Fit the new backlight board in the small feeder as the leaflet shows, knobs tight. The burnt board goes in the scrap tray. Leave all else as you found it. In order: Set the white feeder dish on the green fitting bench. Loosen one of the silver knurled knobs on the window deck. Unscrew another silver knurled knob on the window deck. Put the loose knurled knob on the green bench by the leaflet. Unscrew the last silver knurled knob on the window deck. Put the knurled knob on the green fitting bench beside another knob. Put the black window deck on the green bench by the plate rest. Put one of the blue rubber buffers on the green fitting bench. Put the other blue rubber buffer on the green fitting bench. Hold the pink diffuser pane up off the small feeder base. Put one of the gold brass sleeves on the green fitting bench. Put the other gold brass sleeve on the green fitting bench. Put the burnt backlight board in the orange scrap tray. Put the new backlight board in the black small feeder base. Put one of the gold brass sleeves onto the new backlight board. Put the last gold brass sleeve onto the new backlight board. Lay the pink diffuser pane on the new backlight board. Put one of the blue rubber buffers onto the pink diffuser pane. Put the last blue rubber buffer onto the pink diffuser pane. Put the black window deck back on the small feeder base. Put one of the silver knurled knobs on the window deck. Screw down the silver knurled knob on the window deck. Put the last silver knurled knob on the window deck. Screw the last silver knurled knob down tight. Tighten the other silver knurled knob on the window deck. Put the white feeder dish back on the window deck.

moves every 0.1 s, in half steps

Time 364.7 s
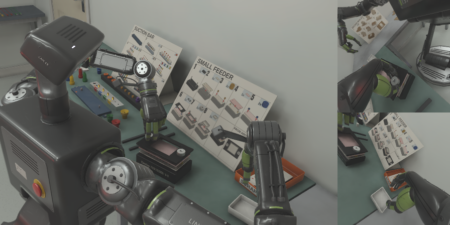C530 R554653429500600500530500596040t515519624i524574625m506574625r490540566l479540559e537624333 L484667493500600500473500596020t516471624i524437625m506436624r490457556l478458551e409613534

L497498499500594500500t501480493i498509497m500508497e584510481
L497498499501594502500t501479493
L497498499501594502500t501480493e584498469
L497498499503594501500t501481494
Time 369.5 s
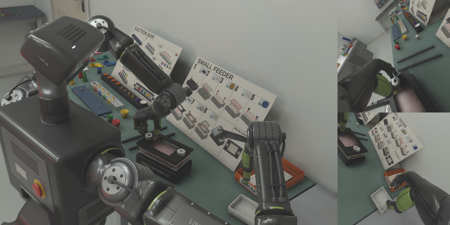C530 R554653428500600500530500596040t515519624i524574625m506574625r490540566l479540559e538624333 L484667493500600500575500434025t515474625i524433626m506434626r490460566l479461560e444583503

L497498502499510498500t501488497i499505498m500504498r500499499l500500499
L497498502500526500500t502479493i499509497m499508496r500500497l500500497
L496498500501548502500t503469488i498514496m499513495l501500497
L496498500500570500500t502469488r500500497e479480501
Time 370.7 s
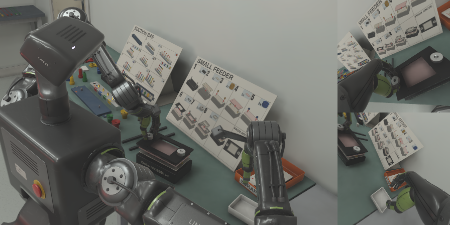C530 R554653428500600500530500596040t515519624i524574625m506574625r490540566l479540559e538624333 L484667493500600500436500423020t516470624i523436625m506436625r490459558l479459552e418582520

L497498499500594500500i499506498m500506498r499499499l500499499e412524540
L497498499500592500500t499483495i499509498m500508497
L496500498500588500500t500479493i499510497m500510496r499499499
L496500498498580501500t500478493i499511497r500498499e450510510
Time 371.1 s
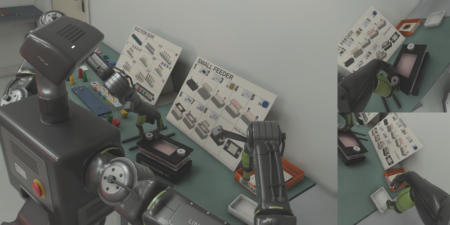C530 R554653428500600500530500596040t515519624i524574625m506574625r490540566l479540559e537624333 L484667493499600501402499479020t515470624i524436625m506435625r490458557l478458551e402587527

L496500498498570501500t501479493i498510497
L496498498499562498500t502480493
L497498499499558498500t503481494i498508497e481544523
L497498499500560500500e488572533
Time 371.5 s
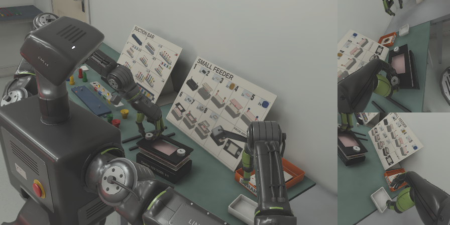C530 R554653428500600500530500596040t515519624i524574625m506574625r490540566l479540559e537624333 L484667493500600501402500521020t514470624i523437625m506435625r490457556l478458551e396591529

L497498499498562501500
R497498499 L497498499498568501500
L496498498500576500500t502479493i499509497
L496498498500584500500
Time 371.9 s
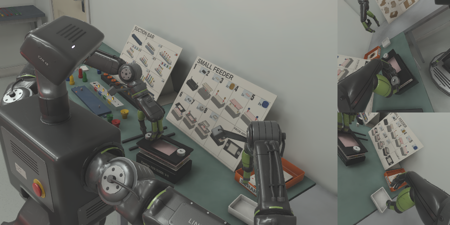C530 R554653429500600500530500596040t515519624i524574625m506574625r490540566l479540559e537624333 L484667493499600500428499569020t515471624i523436624m506435625r490457556l478458551e398606534

L497498499500590500500e560540503
L497498499500594500500
L496498498500594500500e578522489
L497498499500594500500t503478492m499510496
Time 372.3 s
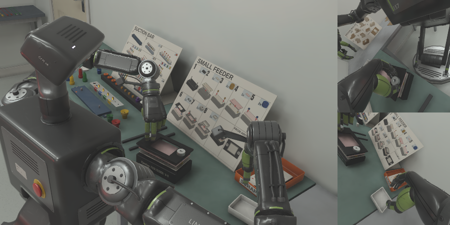C530 R554653429500600500530500596040t515519624i524574625m506574625r490540566l479540559e537625333 L484667493500600500487500599020t515471624i524437624m506436625r490457556l478458551e412613534

L497496499501594502500e584508476
L497498499501594502500
L497496499503594501500t502477492i498510497m500510496e581498467
L497496499503582501500
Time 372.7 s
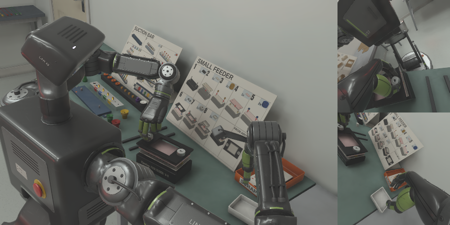C530 R554653428500600500530500596040t515519624i524574625m506574625r490540566l479540559e537625333 L484667493500600499554500584019t516471624i523437624m506436624r490457556l478458551e429615528

L497496499503548501500
Lt500477492i499510497m500509496
hold
hold
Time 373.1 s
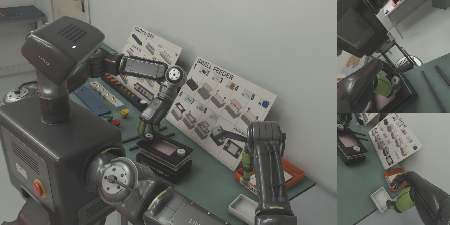C530 R554653428500600500530500596040t515519624i524574625m506574625r490540566l479540559e537624333 L484667493500600499570501571019t517471624i523437625m506437624r490457556l478458551e433615526

L496496500502486499500t500485496i499506499m500505498
L496496500502466499500t500497500i500501500m500501500e479494511
L494498499502432499500t501501500i500498500m500499500
L496498498502402499500t501503500i500496500m500497500e427494531
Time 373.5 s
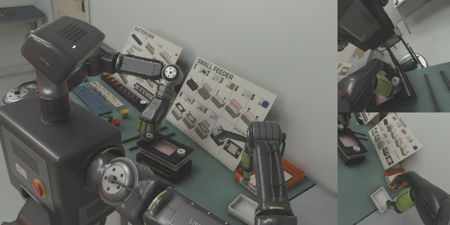C530 R554653428500600500530500596040t515519624i524574625m506574625r490540566l479540559e537624333 L484667493500600500550500587023t515473625i524436625m506436625r490457556l478458551e428615529

L496500500502388499500t501503499i500495500m500495500
L496498500502384499500i500497500m500496500e399484527
L498498501501384497500t501502500e403474518
L500498500499386498500t500502500i500499500m500498500r500500503l500501501
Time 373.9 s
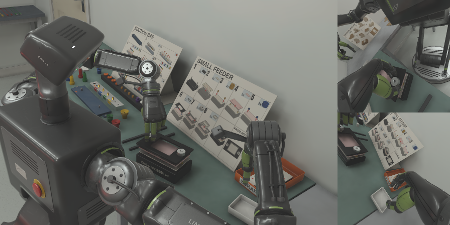C530 R554653428500600500530500596040t515519624i524574625m506574625r490540566l479540559e537624333 L484667493499600501470499595030t516476624i524432625m506431625r490457556l478458551e408612534

L499498498499396498500t499501500i500498500r500503506l501502505e425456500
L497498499501408497500r500501504l500501504
L497498499501418497500r500502506l500501503e466422479
L497496499500430496500r500501505l501502503
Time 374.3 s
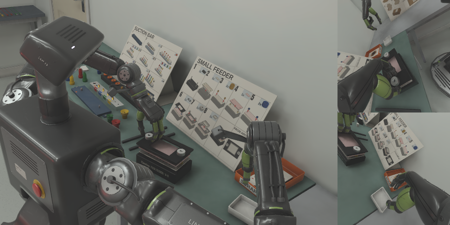C530 R554653428500600500530500596040t515519624i524574625m506574625r490540566l479540559e537625333 L484667493499600500415499553032t516477624i524430625m506430625r490459562l478460555e397600533

L497496499501438497500r500501503l501501503
L497498499500442500500r500500502
L497500499500440500500l500500501e510484494
L500500500500434500500l500500501e512532516
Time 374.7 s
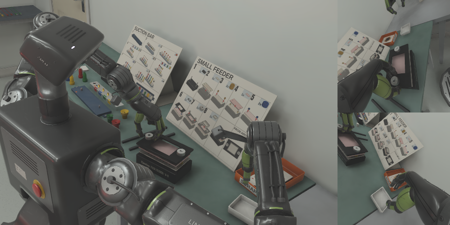C530 R554653428500600500530500596040t515519624i524574625m506574625r490540566l479540559e537624333 L484667492499600501401499512033t516477624i524430625m506430625r490460566l479461558e397589528

L502498503499428498500l500500501e524536516
L500496504501422497500
L500496500501408497500
L500498500502396499500e600470469
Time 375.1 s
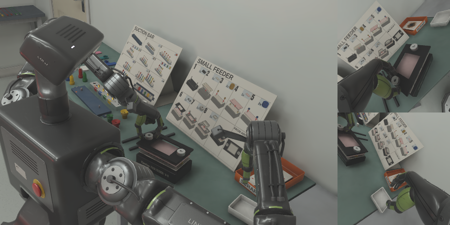C530 R554653429500600500530500596040t515519624i524574625m506574625r490540566l479540559e537624333 L484667493500600500411500454033t516477624i524430625m506430625r490460566l479461559e406592529

L500498500500388500500
L499498503500386500500e611476448
L499498503500386500500
L497498502501386502500e591498449
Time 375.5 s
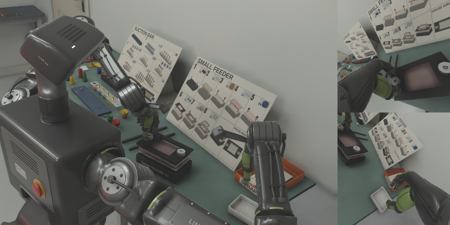C530 R554653428500600500530500596040t515519624i524574625m506574625r490540566l479540559e537624333 L485666493501600499473500404033t516477624i524430625m506430625r490460566l479461559e428588519

L496500500501384502500
L496500500501388502500e561512462
L497500499498402501500e544496461
L497500499498414501500e531482459
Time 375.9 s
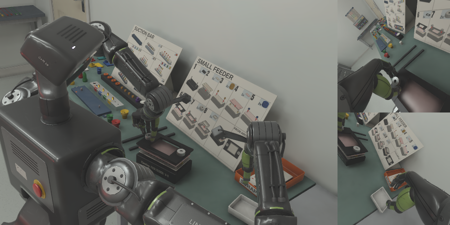C530 R554653428500600500530500596040t515519624i524574625m506574625r490540566l479540559e538624333 L484667493500600500551500414033t516477624i524430625m506430625r490460566l479461559e441589511

L497498499500430500500e524456443
L497498499500460500500e514460454
hold
hold
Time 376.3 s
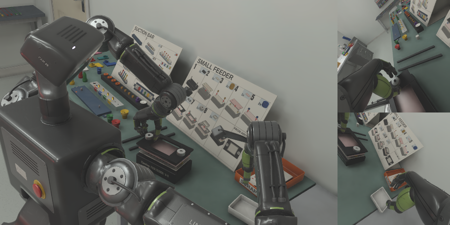C530 R554653428500600500530500596040t515519624i524574625m506574625r490540566l479540559e538624333 L484667493500600500576500435033t516477624i524430625m506430625r490460566l479461559e444582503

L497498502
hold
Lt499498500m501501500
Lt499496500i500503500m501504500
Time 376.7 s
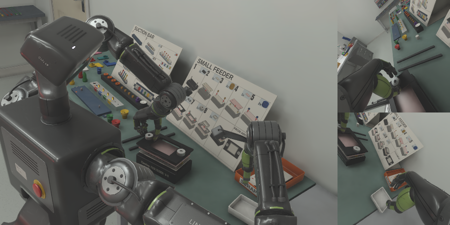C530 R554653428500600500530500596040t515519624i524574625m506574625r490540566l479540559e538624333 L484667493500600500576500435031t515476624i524430625m506430625r490460566l479461559e444582503

L497498499500504500500t500496500
L497498499500506500500t500496500i500503500m500504500
L497498499500508500500t500501500i500503500m500504500
L497498502500524500500i500503501m500503501
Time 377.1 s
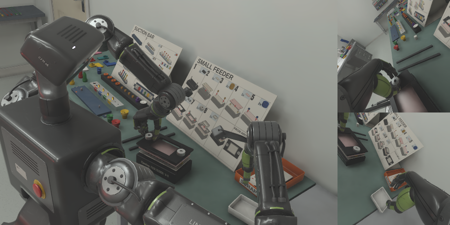C530 R554653428500600500530500596040t515519624i524574625m506574625r490540566l479540559e538624333 L484667493500600500572500431025t515475624i524434625m507435625r490460566l479461559e444582503

L497498502500546500500t500498499i500499500m499500500
L497498499500568500500t501484496i499504498m499504498r500500498l500499499
L496498498500584500500t502474492i499509496m499509495r500500497l501499497
L497498499500590500500t503469488i498513496m500513494r500500497e461478517
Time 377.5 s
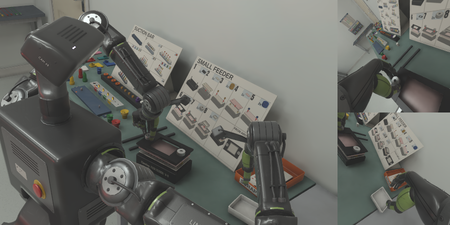C530 R554653428500600500530500596040t515519624i524574625m506574625r490540566l479540559e538624333 L484667492500600500527500404020t517471623i523436624m506437624r490460564l479460557e439580505

L496498500500592500500t501471489m500513494r500500497l501499498e452496537
L496498500500594500500m500514494r500500497l500500498e443512552
L498498501500592500500i498513496r500500497l500500498
L498498501500592500500r500500497l500500498
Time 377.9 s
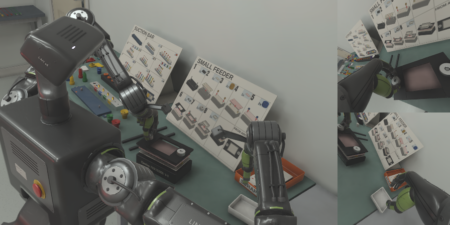C530 R554653428500600500530500596040t515519624i524574625m506574625r490540566l479540559e538624333 L484667493499600500459500409019t517470624i523436624m506436624r490460560l479460554e428580514

L497498499500594500500t500473490i499512497m499513495r500499497l500499498
L497498499498594501500t500475491i499511497m499512495l500499498e411518546
L497498499498592501500t500476492m500512495r500499498l500499498
L497500499499590498500t500479492i498510496r500499498e417524533
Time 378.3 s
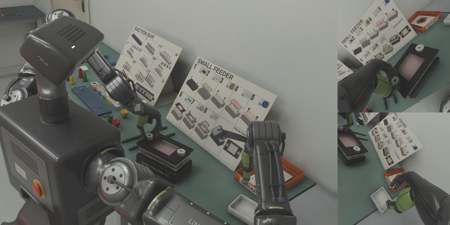C530 R554653428500600500530500596040t515519624i524574625m506574625r490540566l479540559e537624333 L484667493499600501411499455019t516470624i524436625m506436625r490459558l478459552e410584524

L496500498497588499500t499480493i499509497m501511496l500499499
L496500498498580501500t500481494i499508498m500510496r499499499
L496500498498568501500t500480493i499509497m500511495r499499499
L496500498500560500500t501480493m499512495
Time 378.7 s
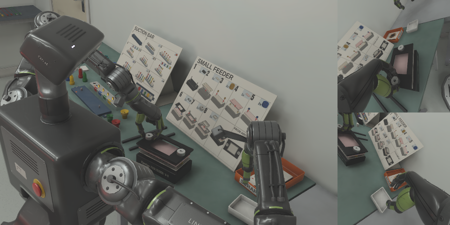C530 R554653429500600500530500596040t515519624i524574625m506574625r490540566l479540559e537624333 L484667493499600500400499504019t515470624i524436625m506435625r490458556l478458551e398587527

L497500499500558500500e484538519
L497498499500560500500t502479492m500512495e488572531
L497498499500562500500t503477492
L497498499500568500500
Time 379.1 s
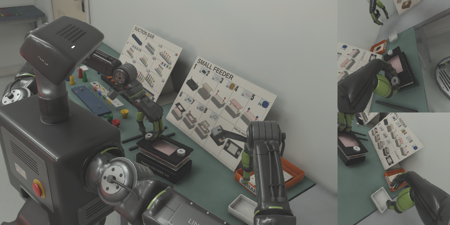C530 R554653429500600500530500596040t515519624i524574625m506574625r490540566l479540559e537625333 L484667493500600501414499551019t515471624i524437624m506436625r490458556l478458551e396599532

L496498498500576500500
L496498498498584501500
L497498499498590501500e559540504
L497498499500592500500
